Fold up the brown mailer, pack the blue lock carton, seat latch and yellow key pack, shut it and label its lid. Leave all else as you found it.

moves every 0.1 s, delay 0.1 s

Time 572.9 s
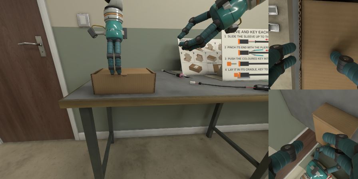C520 R544483346436554554500571429030t500476645i512522647m488523647e633459260 L484508341501600497494503600053t500535645i512465646m488465646e422447300 E496520

hold
R482495493506491506500 L494490496498506500500t500493501i500505500m500508500
R466490487512482511500 L487475490498513500500t500496501m500510500
R467486489515484513500 L475472482499524499500t500495500i500505500m500505500
R476484496516491513500 L465482474500534499500t500495500i500505500m500505500
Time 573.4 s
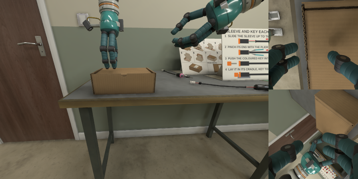C520 R534480342422541548503578438030t500476645i512522647m488523647e632464261 L480501338500600496508504600044t500531646i512469646m488472646e419444299 E496520

R486486505516498511500 L459488471500538499500t500495500i500505500
R494491512515504508500 L459490472500538500500t500497499i500502500m500502500
R503498515512508504500 L464491475500534500500t500491497i500507498m500507498
R507503515509509501500e501497499 L471492479500529499500t500497500i500502500m500502500
R510508515507510498500e498517499 L472493480500527499500t500494499i500505499m500504499
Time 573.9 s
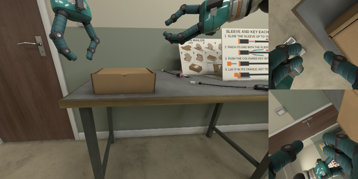C520 R530475347420516558490592461030t500476645i512522647m488523647e631473262 L460495324499600498567502574029t500523644i512476646m488477646e397442288 E496520

R517518518505514494500e493546497 L467492477500531500500t500504501i500498501m500497501
R527528522504519488500e490553494 L462489473500536500500t500504501
R536540520501521482500e493537492 L459489471500539499500i500498501
R537545514497519479500e497519493 L461490473501537499500
R524530507497512485500 L476495484500523500500
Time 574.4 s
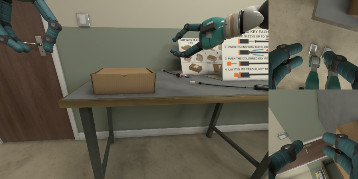C520 R544489357444526579500595469030t500476645i512522647m488523647e629490260 L440490311500600500598500519033t500526645i512475647m488476646e379440272 E496520

R509511502 L492498495
R502503501
L501500501500500500500
hold
hold
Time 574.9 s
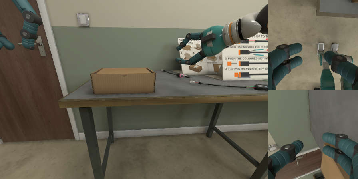C520 R548494358453532582506594467030t500476645i512522647m488523647e628492259 L436489308500600500600500506034t500526645i512475647m488475646e375440265 E496520

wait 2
B500498500
B500497500
B500495500
B500493500
B500492501
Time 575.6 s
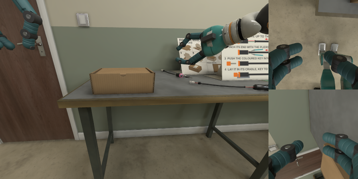C520 R548494358453532582506594467030t500476645i512522647m488523647e628492259 L436489308500600500600500506034t500526645i512475647m488475646e375440265 E496520

B501490501
B501488501
B500487501
B500485501
L500500499 B501484500
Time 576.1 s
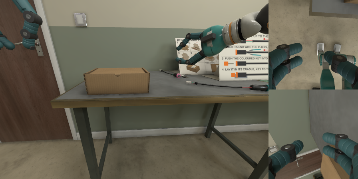C520 R548494358453532582506594467030t500476645i512522647m488523647e628492259 L436489308500600500600500506034t500526645i512475647m488475646e375440265 E496520

B501482501
B501481501
B501479501
B500478501
B500476502
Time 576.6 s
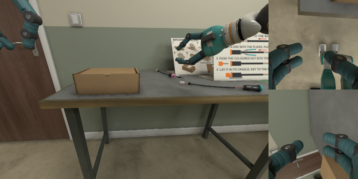C520 R548494358453532582506594467030t500476645i512522647m488523647e630492259 L436489308500600500600500506034t500526645i512475647m488475646e376440265 E496520

B501475502
B501473501
B501472501
B501471502
B501470502
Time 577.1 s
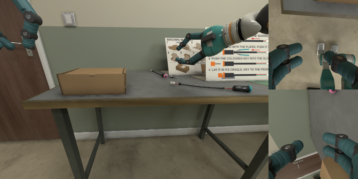C520 R548494358453532582506594467030t500476645i512522647m488523647e630492260 L436489308500600500600500506034t500526645i512475647m488475646e377440265 E496520

B501469501
B501468501
B501467502
B501465502
B502464502
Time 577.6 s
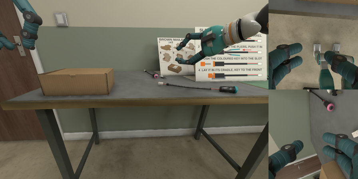C520 R548494358453532582506594467030t500476645i512522647m488523647e628492259 L436489308500600500600500506034t500526645i512475647m488475646e375440265 E496520

B502464502
B501463502
B501462502
B501462502
B501461503
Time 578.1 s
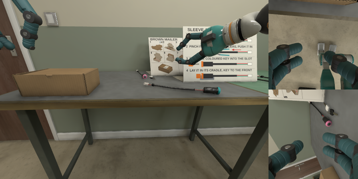C520 R548494358453532582506594467030t500476645i512522647m488523647e630492260 L436489308500600500600500506034t500526645i512475647m488475646e377440265 E496520

B502460503
B502460502
B501460502
B501460502
B501459502
